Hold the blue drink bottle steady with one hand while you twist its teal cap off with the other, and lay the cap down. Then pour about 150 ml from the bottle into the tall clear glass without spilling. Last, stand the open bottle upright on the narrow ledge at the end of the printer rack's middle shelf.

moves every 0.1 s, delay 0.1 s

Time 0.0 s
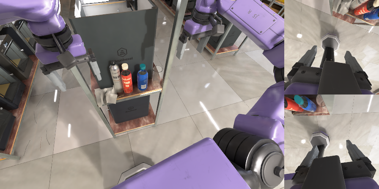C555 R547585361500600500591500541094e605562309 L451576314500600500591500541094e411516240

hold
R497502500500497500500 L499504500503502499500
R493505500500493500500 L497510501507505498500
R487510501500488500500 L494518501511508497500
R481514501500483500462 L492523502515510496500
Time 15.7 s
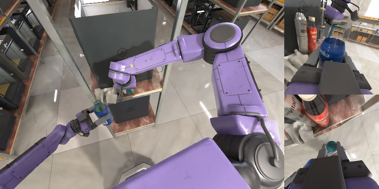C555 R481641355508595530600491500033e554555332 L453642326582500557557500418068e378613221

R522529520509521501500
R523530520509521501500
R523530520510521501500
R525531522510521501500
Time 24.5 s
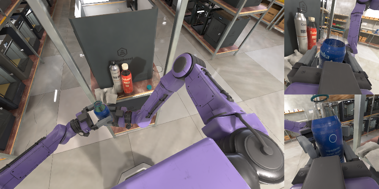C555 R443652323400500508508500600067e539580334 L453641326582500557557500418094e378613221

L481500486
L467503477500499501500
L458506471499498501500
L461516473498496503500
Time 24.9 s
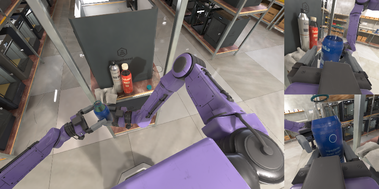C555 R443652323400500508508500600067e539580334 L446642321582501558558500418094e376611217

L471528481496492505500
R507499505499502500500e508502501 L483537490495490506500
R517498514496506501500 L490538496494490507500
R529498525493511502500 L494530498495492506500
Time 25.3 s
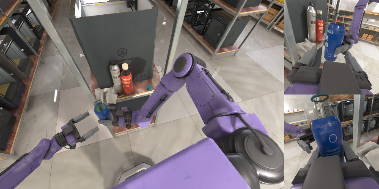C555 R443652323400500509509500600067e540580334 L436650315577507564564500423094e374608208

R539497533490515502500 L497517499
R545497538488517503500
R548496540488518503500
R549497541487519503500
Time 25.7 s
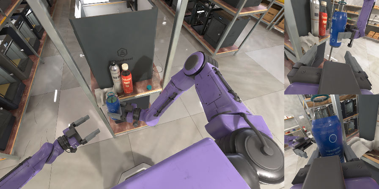C555 R455652333403500524524511596067e550580335 L434658315572513568569500428094e375609207

R550496542487519503500
R550496542487519503500e538493496
R550496542488519503500
R550497541487519503500
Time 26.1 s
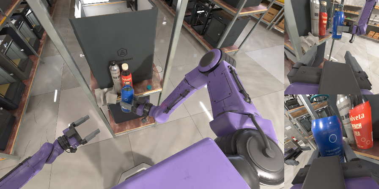C555 R472651348411503545544527586067e562577334 L434658315572513569569500428094e375609207

R550498540487519503500
R547498538485517504500
R542499535484515505500
R534499530482511507500
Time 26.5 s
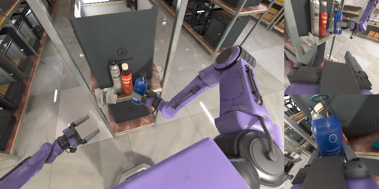C555 R491650363424510564561543566067e574572331 L434657315572513568569500428094e374609207

R525500523481508509500
R516500517481504511500
R510499512482502511500
R506498509483501511500
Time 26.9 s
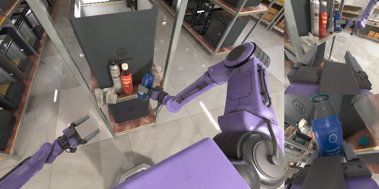C555 R499650371428517567560563548067e580568329 L434657315572513568569500428094e374609207

R504497506484500510500
R503495504486500509500e509495495
R502494502488500508500e509496495
R501494501491500506500e507497496
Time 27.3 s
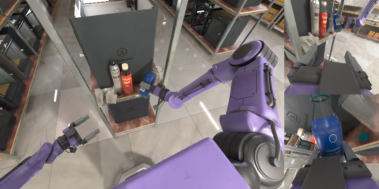C555 R501650374426521564552578535067e582566327 L434657315572513568569500428094e375609206

hold
hold
L500500499
hold
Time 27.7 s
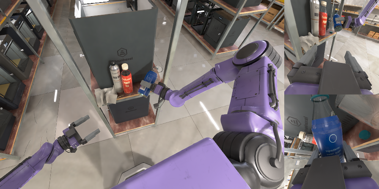C555 R501649374425522563549582530067e584565326 L434658315572513568569500428094e375609207

hold
hold
R498493496494500504500
R497488494487500508500
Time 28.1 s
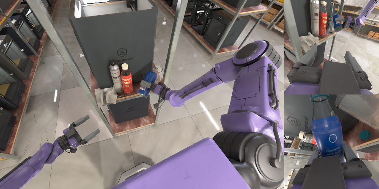C555 R501649374425522563549582530067e584565326 L434658314572513568569500428094e375609206

R496483492482501511500
R496482492482501512500
R497483494484500511500
R498485496486500509500
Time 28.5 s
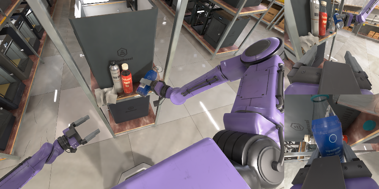C555 R500644372423525558538592511067e587561324 L434658314572513568569500428094e375609207

R499488498490500507500
R499491498494500504500
R499495499497500502500
hold
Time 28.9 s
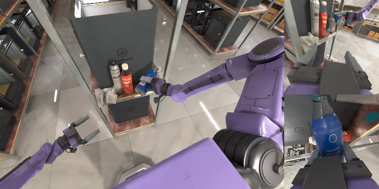C555 R499641371421526555531595501067e590559322 L434658314572513568569500428094e375609206

R500498499499500501500
hold
R501497499
R500497499500500501500
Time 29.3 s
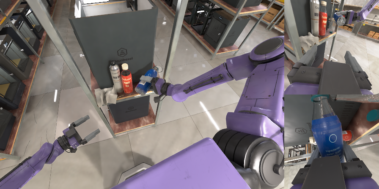C555 R499640371420526555530595499067e590559321 L434658314572513568569500428094e375609206

hold
R500498500499500501500
R500498500
hold
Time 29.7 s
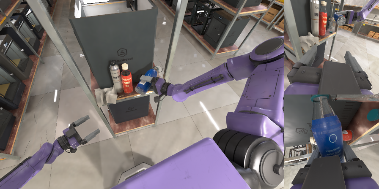C555 R499640371420525555529596498067e590559321 L434658314572513568569500428094e375609206

R500498499
R500497499499500501500
hold
hold
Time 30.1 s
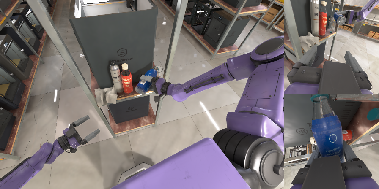C555 R499639371420526554529596497067e590559321 L434658314572513568569500428094e375609206

hold
R500498499
R500497499499500501500
hold
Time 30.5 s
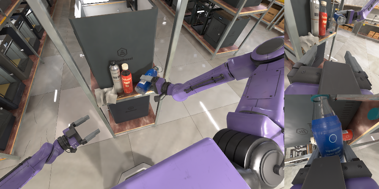C555 R499639371420526554528596497067e591559321 L434658314572513568569500428094e375609206

hold
R500498500
R500498500
R500498500499500500500
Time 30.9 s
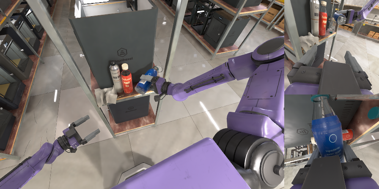C555 R499638371420526554528596495067e591558321 L434658314572513568569500428094e375609207

R500498499
R500498499499500501500
R500498499
hold
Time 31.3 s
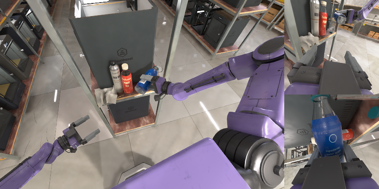C555 R499638371420526554527596494067e591558321 L434658314572513568569500428094e375609207

R500498500
R500498499499500500500
R500498499
R500498499499500501500
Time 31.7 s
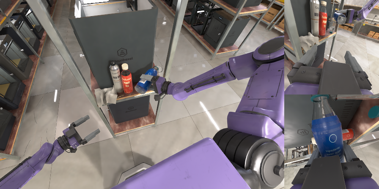C555 R499638371420526554527596494067e591558320 L434658314572513568569500428094e375609206

hold
R500498500
R500498500
R500498500499500500500
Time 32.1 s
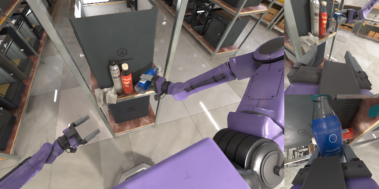C555 R499638371419526553526596493067e591558320 L434658314572513568569500428094e375609206

R500498499
R500498499
R500498499500500501500
hold
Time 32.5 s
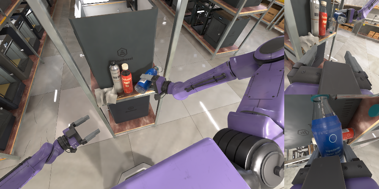C555 R499637371419526553526596492067e592557320 L434658314572513568569500428094e375609207

R501498500
R501497500499500501500
hold
R500499499500500500500
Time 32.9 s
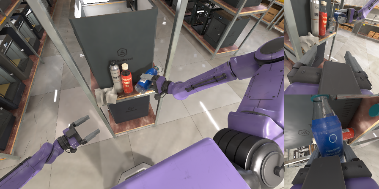C555 R499637371419526553525596491067e592558320 L434658314572513568569500428094e375609206

R500506499506500496500
R500513500512500493500
R501518502516500490500
R502518503517500489500
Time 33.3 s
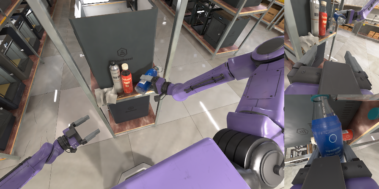C555 R499640371420525555529596499067e591558321 L434658314572513569569500428094e375609207

R503517504518500489500
R504515504518500489500
R504514506518500489500
R505512507517500489500
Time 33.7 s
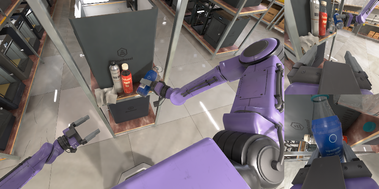C555 R500646372424523560542589519067e586562325 L434658314572513569569500428094e375609207

R504509505512500492500
hold
hold
hold
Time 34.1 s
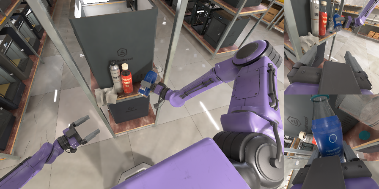C555 R501649374426522563550581530067e584565326 L434658314572514568569500428094e375609206

hold
hold
hold
hold
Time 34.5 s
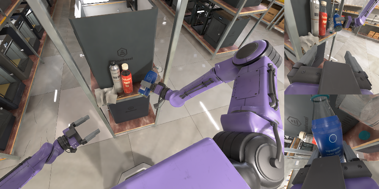C555 R501649374426522563550581530067e584565326 L434658314572513568569500428094e375609207

hold
R499501501505500497500
R499504502510501494500
R498506506514502490500
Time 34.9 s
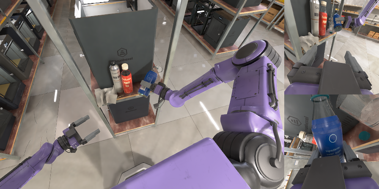C555 R501649374426522563550581531067e583565327 L434658314572513568569500428094e375609207

R497507510516503488500
R494505514517504487500
R493504517517505487500
R492503519516506486500
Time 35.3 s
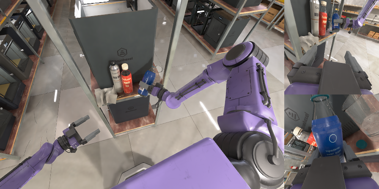C555 R500652378431518570563564544067e578568329 L434658314572513569569500428094e375609207

R492502519516506486500
R492501519516506486500e478510507
R493502519517506487500e480511506
R493501519517506487500
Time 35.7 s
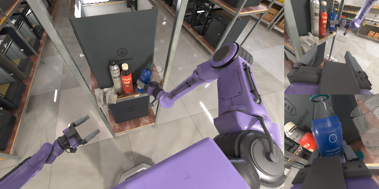C555 R497652385440515578575543550067e570570332 L434658314572513569569500428094e375609207

R493501519517506487500
R492501518516506487500
R492501517515506487500
R493501515513505489500
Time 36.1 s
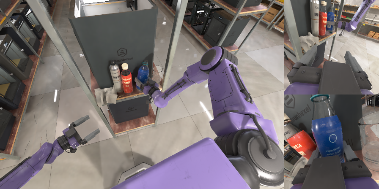C555 R494653392447507585584520551067e562574334 L434657314572514569569500428094e374609206

R495502513512504490500
R496506511509503492500
R497511508507503494500
R498515504
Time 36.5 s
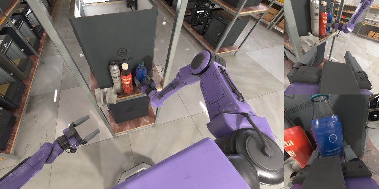C555 R493655397452501588588503548067e555578335 L434657314572514569569500428094e375609206

R499515501502501498516
R500511500
hold
hold
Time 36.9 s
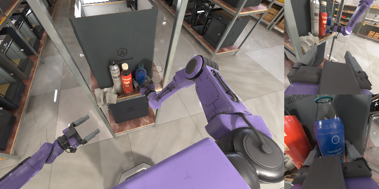C555 R492659398453500588588500547083e552583335 L434657315572513569569500428094e375609207

hold
hold
hold
hold
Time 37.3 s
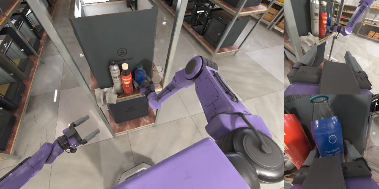C555 R492660398453500588588500547083e551584335 L434657314572513568569500428094e375609207

hold
hold
R504500493
R508500485
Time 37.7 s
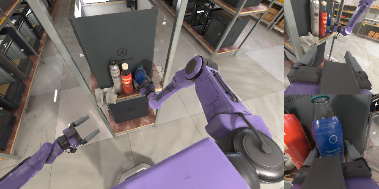C555 R492660398453500588588500547083e551584335 L434657315572513568569500428094e375609207

R513500475
R517499468e514495500
R521497462e516493500
R523495458e520494499
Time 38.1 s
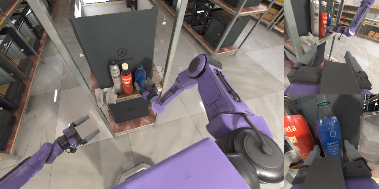C555 R497660389453500588588500547083e554582335 L434657315572513568569500428094e375609207

R522492459e517492499
R520490461e518494498
R517489467e515494498
R515490473e514495498
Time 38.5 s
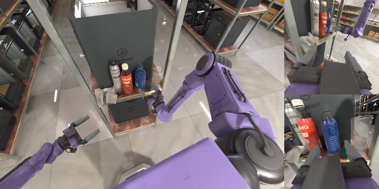C555 R504657375453501588588500547083e560580335 L434658315572513568569500428094e375609207

R510493482e507497499
hold
hold
hold
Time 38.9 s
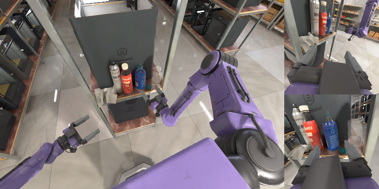C555 R508654369453500588588500547083e564577334 L434657315572513569569500428094e374609207

hold
hold
hold
hold
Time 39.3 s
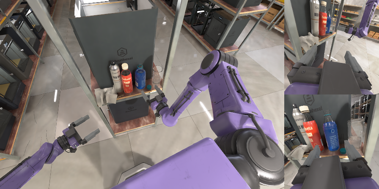C555 R508654369453500588588500547083e564577334 L434657315572513569569500428094e374609207

R499501501
hold
hold
hold
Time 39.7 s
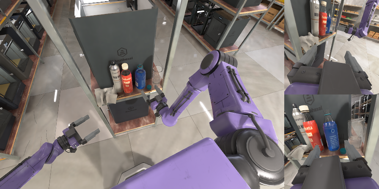C555 R507655369453500588588500547083e564578334 L434657315572513569569500428094e374609207

hold
hold
hold
hold
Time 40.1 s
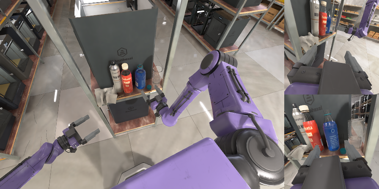C555 R507655369453500588588500547083e564578334 L434657315572513568569500428094e374609207

hold
hold
hold
hold
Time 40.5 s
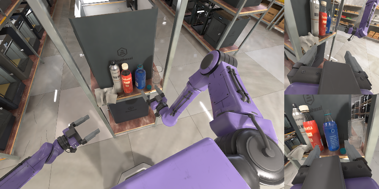C555 R507655369453500588588500547083e564578334 L434657315572513568569500428094e374609207

hold
hold
hold
hold
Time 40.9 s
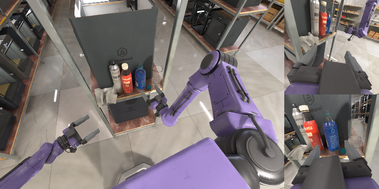C555 R507655369453500588588500547083e564578334 L434657315572513568569500428094e374609207

done
